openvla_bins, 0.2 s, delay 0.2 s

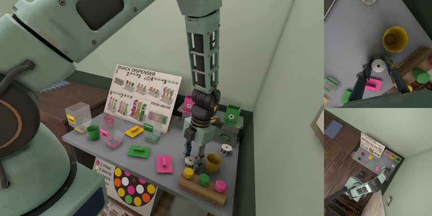R 117 208 631, -7 87 48, 55 44 -71, 42. Base. Camera 506, 5 -88 -48

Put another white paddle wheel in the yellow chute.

133 101 120 146 131 113 60 128 128 128
